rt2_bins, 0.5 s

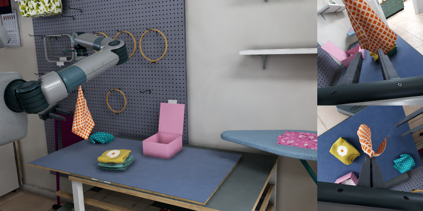R 548 -62 442, 0 1 -100, 59 81 1, 2. L 546 94 254, 4 -99 -16, -94 2 -35, 40. Base. Camera -739 -1284 657, 85 49 -20, 49 -87 -4

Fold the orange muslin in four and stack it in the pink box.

0 128 128 128 128 128 128 255 129 110 129 128 128 128 175 128 128 128
